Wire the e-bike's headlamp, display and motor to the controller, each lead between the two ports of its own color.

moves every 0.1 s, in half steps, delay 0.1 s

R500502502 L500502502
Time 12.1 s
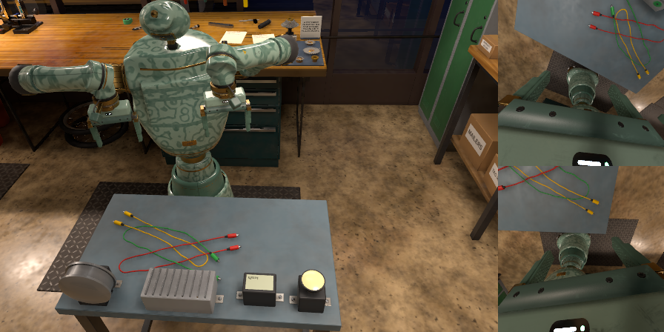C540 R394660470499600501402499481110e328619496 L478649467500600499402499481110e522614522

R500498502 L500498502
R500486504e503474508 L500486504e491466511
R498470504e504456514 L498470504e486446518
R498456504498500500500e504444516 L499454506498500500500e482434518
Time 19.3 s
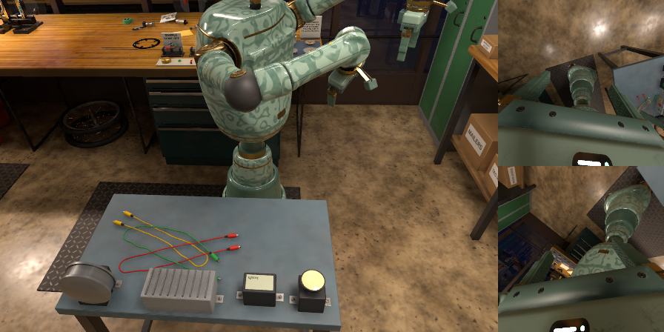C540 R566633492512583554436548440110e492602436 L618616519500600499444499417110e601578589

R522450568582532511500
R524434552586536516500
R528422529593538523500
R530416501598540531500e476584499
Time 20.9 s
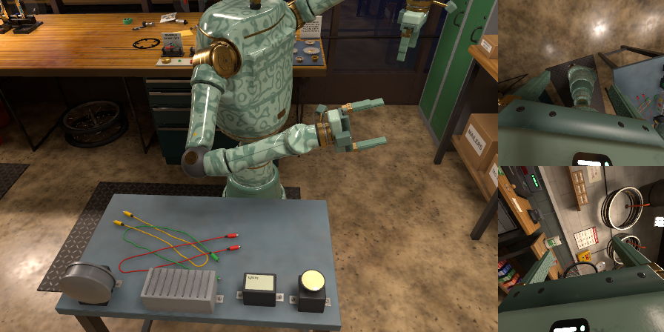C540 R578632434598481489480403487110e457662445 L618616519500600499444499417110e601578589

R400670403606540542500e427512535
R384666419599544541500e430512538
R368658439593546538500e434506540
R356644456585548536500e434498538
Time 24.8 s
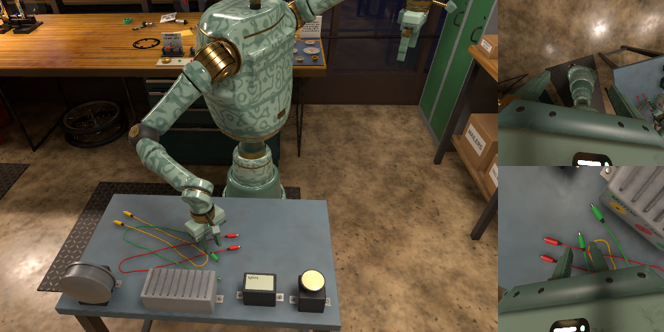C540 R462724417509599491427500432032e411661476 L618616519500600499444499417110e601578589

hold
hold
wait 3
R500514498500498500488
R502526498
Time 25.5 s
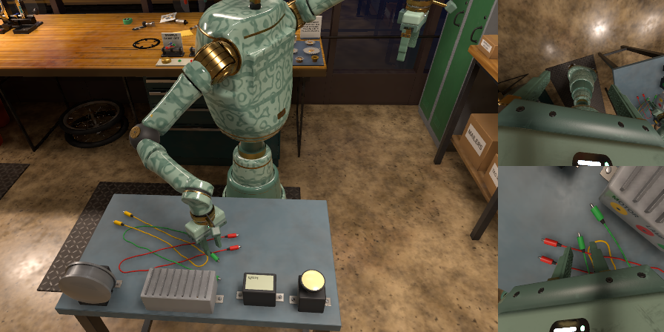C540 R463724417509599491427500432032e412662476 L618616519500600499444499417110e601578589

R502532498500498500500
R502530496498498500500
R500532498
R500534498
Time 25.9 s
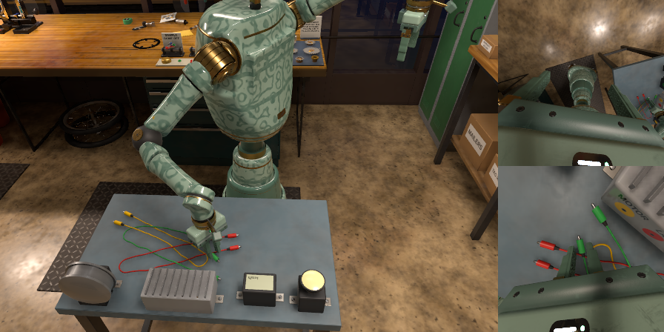C540 R463730416509599491428500430020e413664476 L618616519500600499444499417110e601578589

R500530500
R500524500e505508506
R500514500
hold
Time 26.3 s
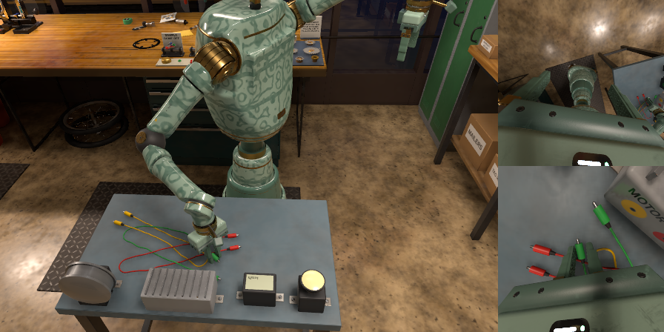C540 R463735416508599491428500430020e416667477 L618616519500600499444499417110e601578589

R498506500500500500480
hold
R498506498500500500500
hold
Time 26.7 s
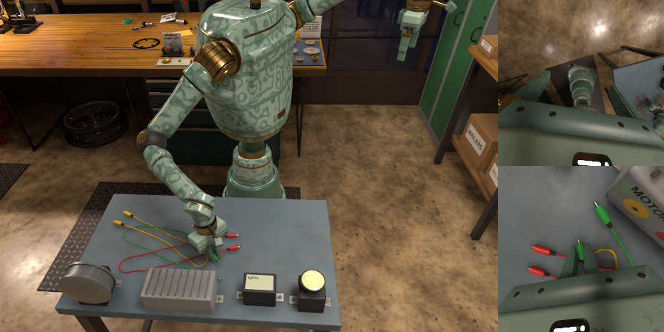C540 R463735417509599491428500430012e416667478 L618616519500600499444499417110e601578589

hold
hold
R494488499500508500500
R490470497500518500500
R478458499500528500500
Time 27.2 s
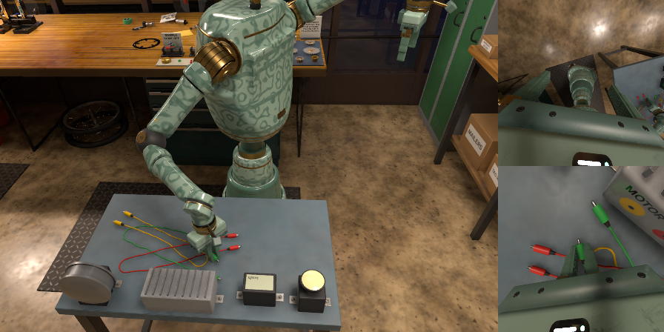C540 R463735416509599491427500432012e415667478 L618616519500600499444499417110e601578589

R464456498500534500500
R451462498500536498500
R441472495500538500500
R437484491502538500500
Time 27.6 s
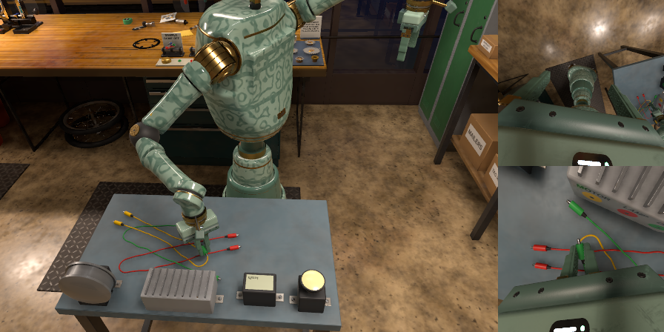C540 R456725416507599489414500450012e411663480 L618616519500600499444499417110e601578589

R434492489502538500500
R432500488500538500500
R432506486500540500500
R435514481500540500500
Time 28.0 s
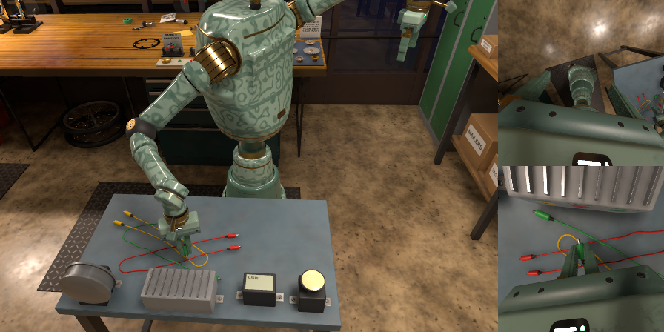C540 R441723414503599488402500479012e407661484 L618616519500600499444499417110e601578589

R443520476500536500500
R459520473498532500500e509508491
R475518477498526500500
R490512487500516500500
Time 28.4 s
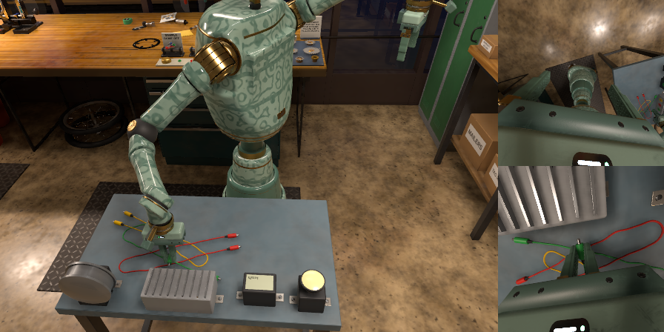C540 R431726409500599487400500502012e408662484 L618616519500600499444499417110e601578589

hold
R500504498
hold
R500502500
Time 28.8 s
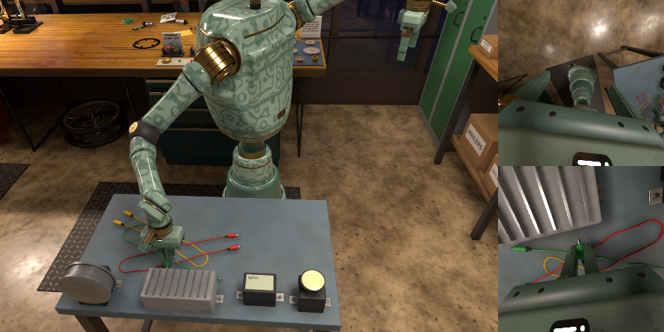C540 R430727408499599488400500509012e409663482 L618616519500600499444499417110e601578589

hold
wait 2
R497500492486498502500
R494498485476498503500
R494500483480500502500
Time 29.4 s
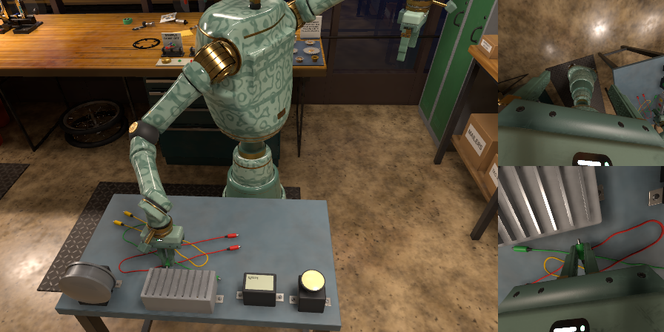C540 R430727407499599484400500508012e409663484 L618616519500600499444499417110e601578589

R496502484
R498506482
R496508482
R496506482
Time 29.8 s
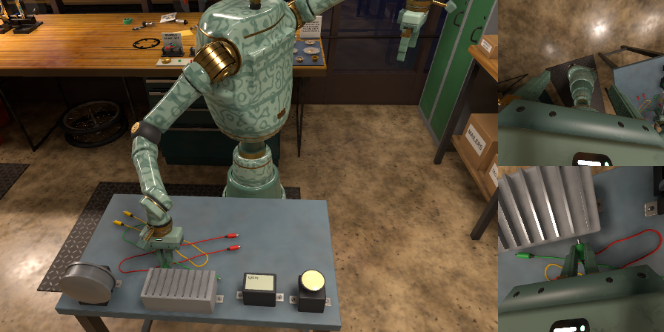C540 R429727403498597476400500508012e410665485 L618616519500600499444499417110e601578589

R498502482
R499500478
R499498474
hold
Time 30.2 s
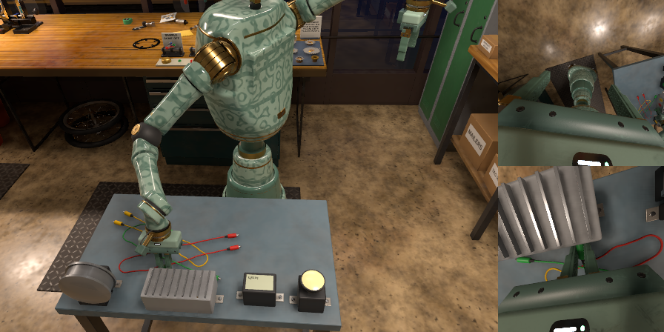C540 R429728401498597477400500508012e411665482 L618616520500600499444499417110e601578589

R498498484
hold
hold
R499500490
R499500494
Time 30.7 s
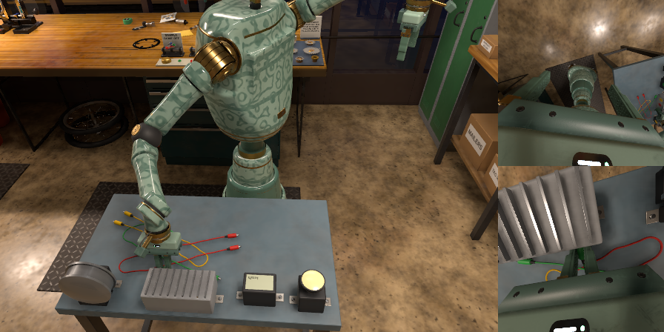C540 R428728400498598478400500508012e412664481 L618616520500600499444499417110e601578589

R500500498
R500500500
hold
R500500500
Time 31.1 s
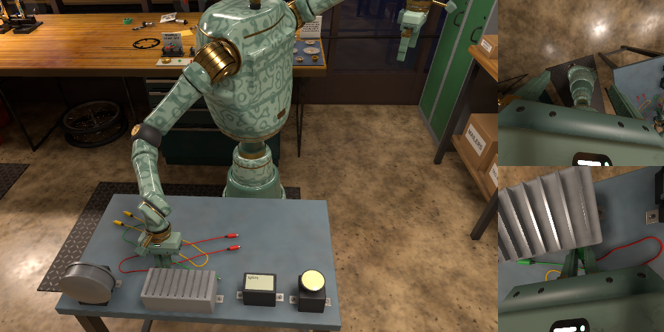C540 R428728400498597477400500508012e411665482 L618616519500600499444499417110e601578589

hold
hold
R500500500498500500520
hold
hold
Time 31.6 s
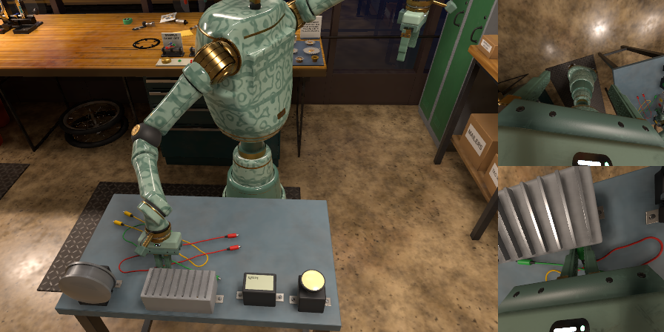C540 R429727400498597476400500508027e411665482 L618616519500600499444499417110e601578589

R498504502
R500498504
R505486509
R514478515502492500500
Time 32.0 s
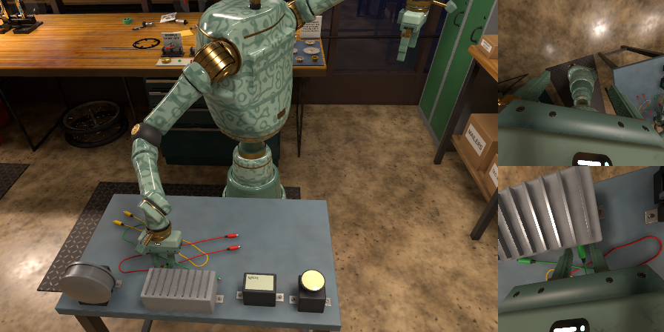C540 R429727401498597476400500508032e411665483 L618616519500600499444499417110e601578589

R522480516502478502500
R528484513502468504491
R531488510503464506500
R533490508503464506500
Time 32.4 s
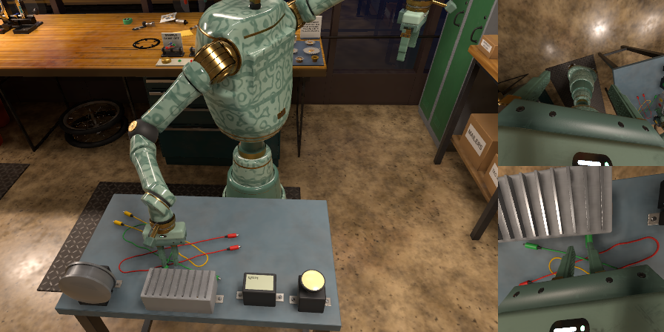C540 R433722404500597477400498492023e409662484 L618616519500600499444499417110e601578589

R535492506503464506500
R537494504503464506500
R535498504503464506500
R535500504503464506500
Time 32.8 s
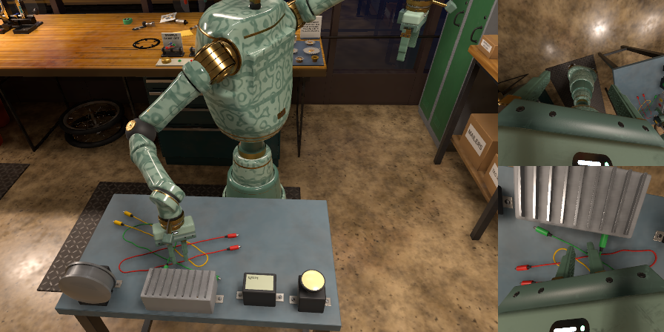C540 R441720405502598479406495466023e408660481 L618616519500600499444499417110e601578589

R536500502500464504500
R536500502500466504500
R536502500501466506500e506494481
R536504500501464506500
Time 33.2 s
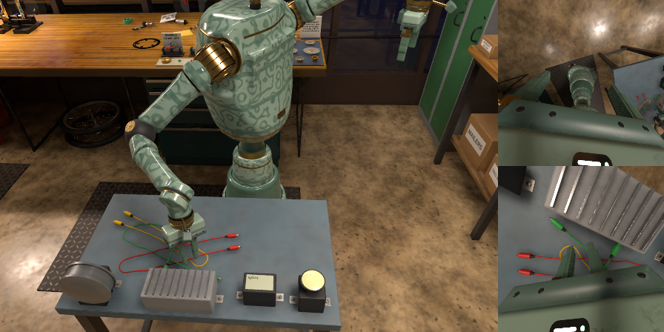C540 R448719405504598481418492443023e409658477 L618616519500600499444499417110e601578589

R536504500499464506500
R536504500498464504500
R536506498498464504500
R534508498499464506500
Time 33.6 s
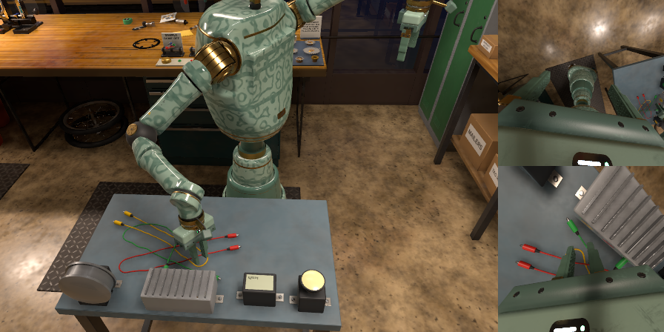C540 R455720405505598481434489426023e411658474 L618616519500600499444499417110e601578589

R534512496499466506500
R532514494496468504500
R527518493496470504500
R519516494498478502500
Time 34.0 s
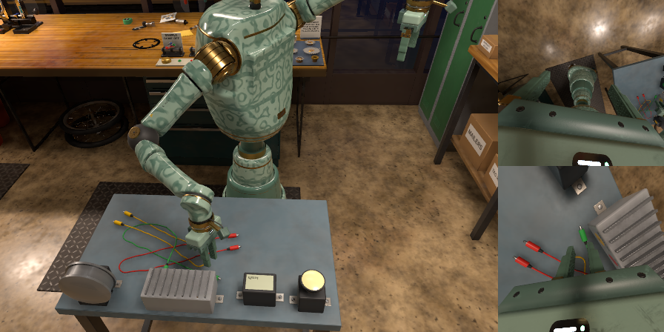C540 R462722404506598481457486411023e413658469 L618616519500600499444499417110e601578589

R510510497
R502506500500498500500
hold
R500502500
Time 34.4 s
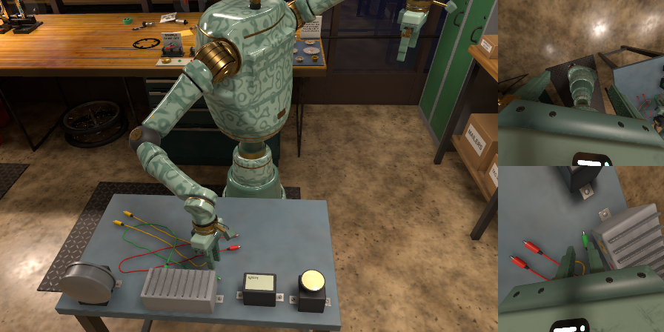C540 R464724404506598482464485408023e415658467 L618616519500600499444499417110e601578589

hold
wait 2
R497520494500498500500
R492536487e510514501
R492542485
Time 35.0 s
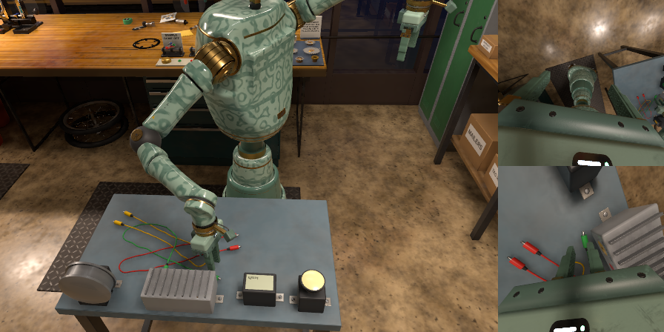C540 R464726403506598482465485408023e415658467 L618616519500600499444499417110e601578589

R495536489
R497530494
R500526498
R500520500502500498500
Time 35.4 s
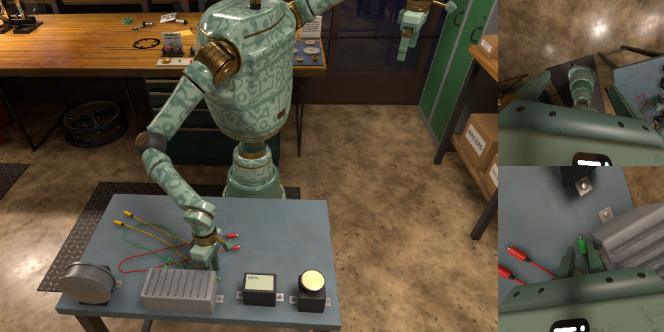C540 R463733401507598482465485408023e418662467 L618616519500600499444499417110e601578589

R500512500506500497500
R500508504510500497500
R503506508512500497500
R503506510515500494500
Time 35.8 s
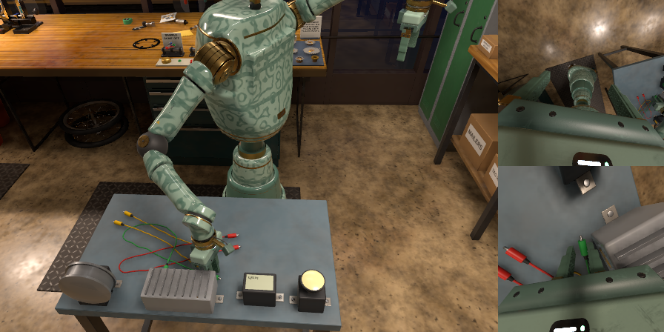C540 R463735402508599487464491407023e420663467 L618616519500600499444499417110e601578589

R503506508515500492500
R502504504509500495500
hold
R500502500
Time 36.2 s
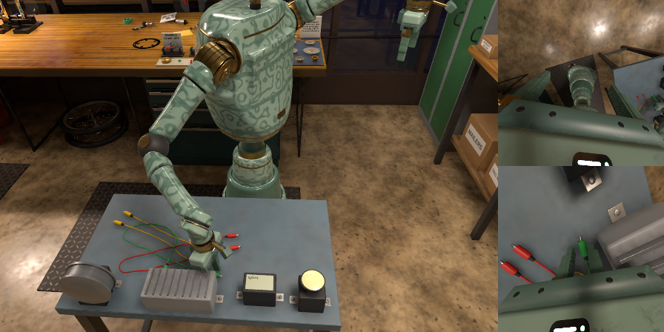C540 R464735403512599495464500407023e421662465 L618616519500600499444499417110e601578589

R500502500500500500477
hold
hold
hold
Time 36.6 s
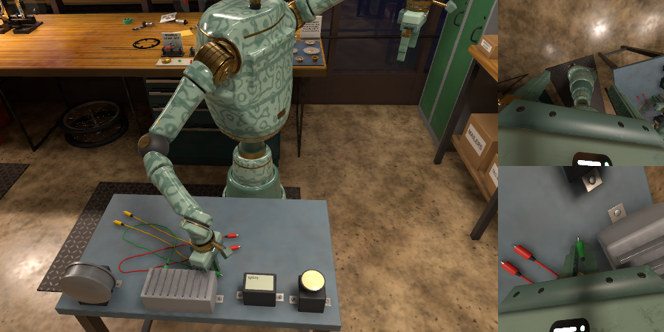C540 R464735403512599495464500407012e421662465 L618616519500600499444499417110e601578589

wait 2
R502486502500508500500
R508470503502518500500
R517464504502528500500
R525466505502534500500
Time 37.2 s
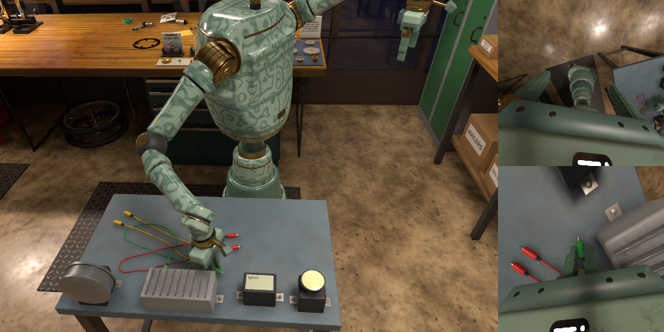C540 R465731403512599494456500410012e420661464 L618616519500600499444499417110e601578589

R529472505500538500500
R535476506500538498500
R539482508502538498500
R541486507502540498500e512496482
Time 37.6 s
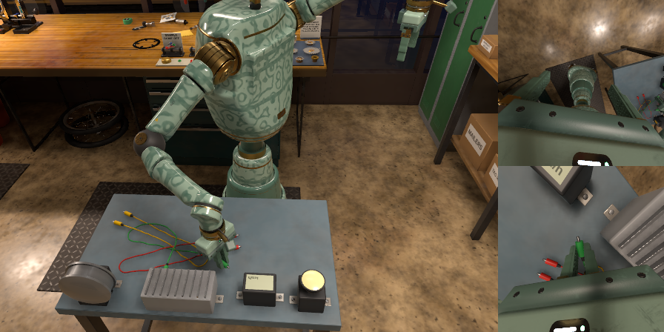C540 R472725405509599491434500425012e419658462 L618616519500600499444499417110e601578589

R543492505502540498500e516500484
R543494505500538498500
R543496505500538498500
R543500505502540498500
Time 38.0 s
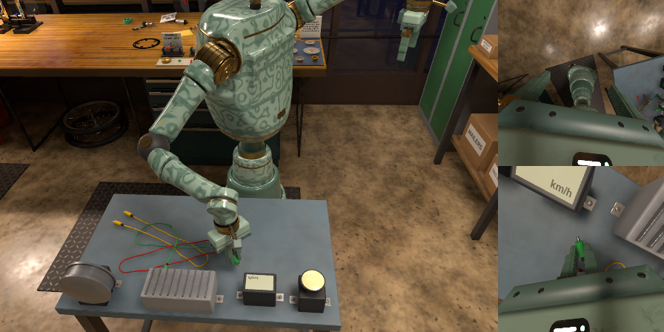C540 R481723406507599489416500446012e423659459 L618616519500600499444499417110e601578589

R545500503502540498500
R544502501502538500500
R544506501500538500500e536512484
R542508499500540498500e539518487
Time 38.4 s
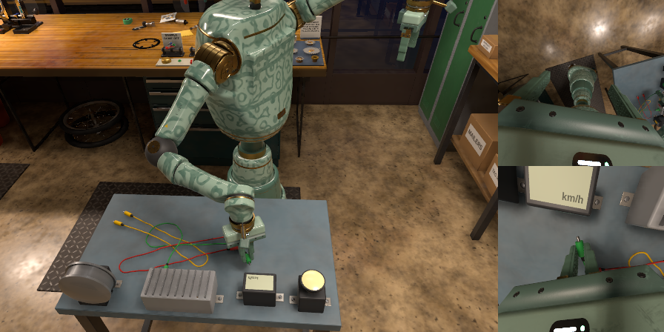C540 R489722406504599488405500468012e429660455 L618616519500600499444499417110e601578589

R542512497500540498500e541520489
R539516491502538498500e545518489
R529518487500532498500
R518518482500526498500
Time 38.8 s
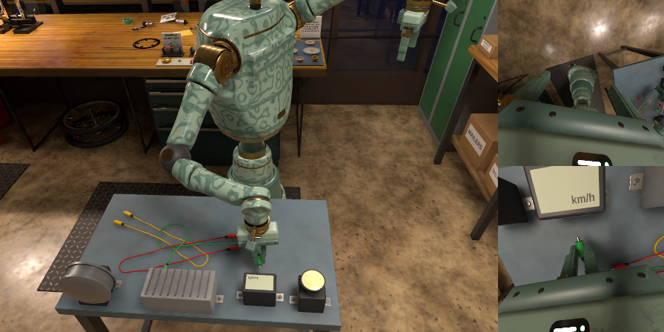C540 R499725405500599487400500499012e438665454 L618616519500600499444499417110e601578589

R507514489500516500500
R504506496
hold
hold
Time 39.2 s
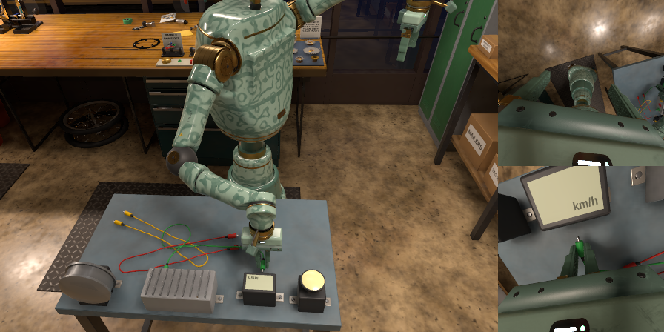C540 R500726403499599487400500508012e443667453 L618616519500600499444499417110e601578589

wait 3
R495500493498500500500
R490500483494500501500
R492502479
R496504480
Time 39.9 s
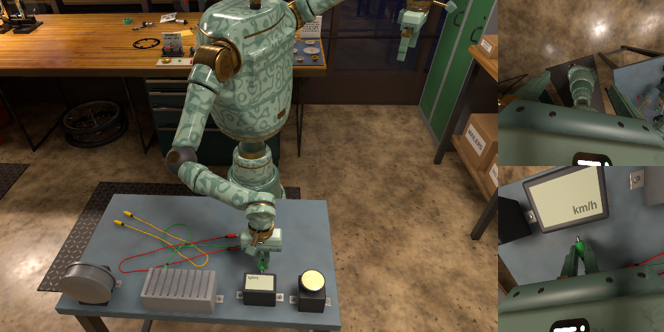C540 R500726402499599486400500508012e443667453 L618616519500600499444499417110e601578589

R498506482
R498508484
R498504482
R498502482
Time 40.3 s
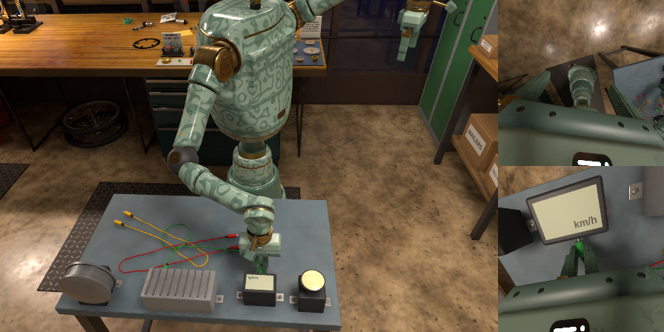C540 R499727398499599485400500508012e444667452 L618616519500600499444499417110e601578589

R497500478
R497500474
R497500476
hold
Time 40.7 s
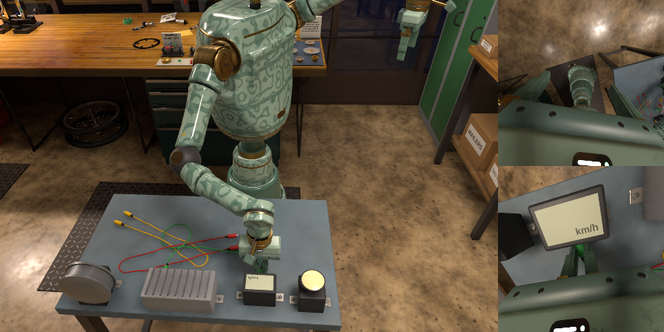C540 R499727396499599487400500508012e446667451 L618616520500600499444499417110e601578589

hold
hold
R499500490
R500502496
R500502498
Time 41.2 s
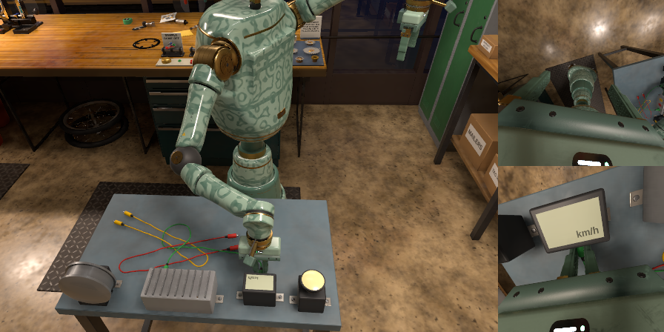C540 R499727395499599486400500508012e446667451 L618616520500600499444499417110e601578589

R500502502
hold
hold
hold
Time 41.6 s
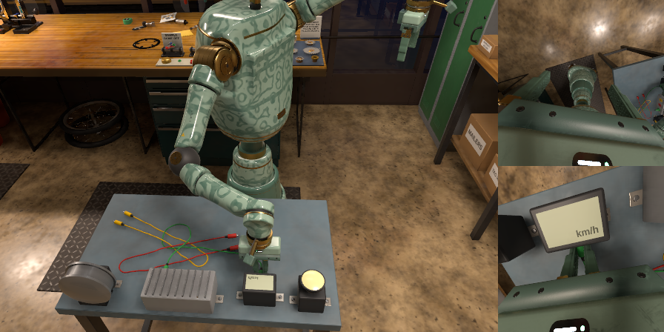C540 R499727395499599485400500508012e445667452 L618616519500600499444499417110e601578589

R500502502500500500520
hold
hold
hold
R500500500
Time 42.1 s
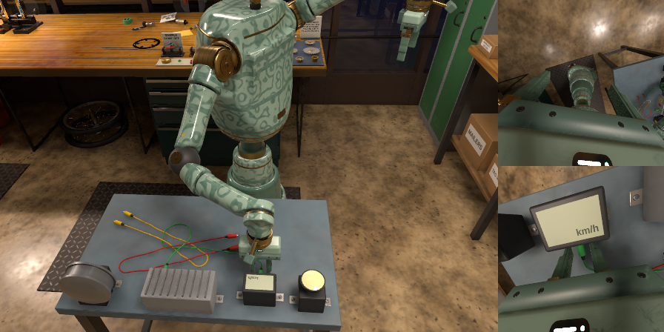C540 R499727396499599485400500508032e445667452 L618616519500600499444499417110e601578589

R499492506
R497486512500496500500
R496484517500482500500
R494484519500468500500
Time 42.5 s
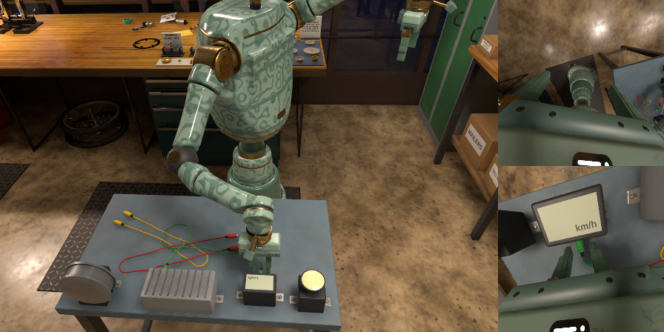C540 R498725398499599485400500506032e444666452 L618616519500600499444499417110e601578589

R492486519500462500500
R490490521500460500500
R488492521500458502500
R486494522500458502500
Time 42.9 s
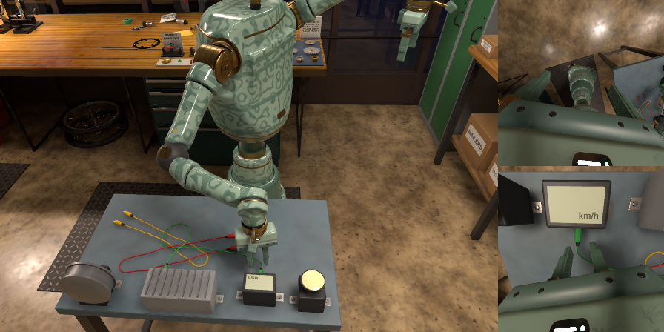C540 R497722402504599485402500478032e437663452 L618616519500600499444499417110e601578589

R486496522500460500500e468482506
R487496524500460500500e469484508
R484498522500460502500
R484498522500460502500
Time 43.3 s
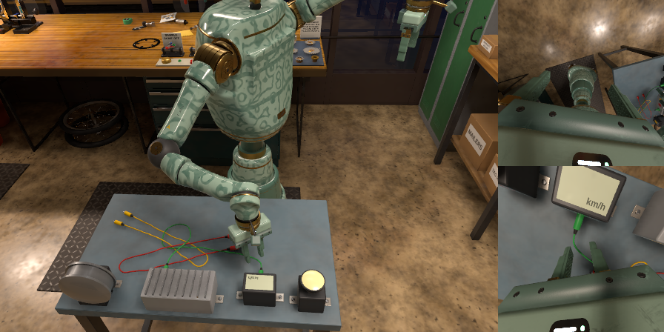C540 R494720406507599487413500451032e431660454 L618616519500600499444499417110e601578589

R484500522500460502500
R484502522500460500500
R482502520500460500500
R482502522500460502500
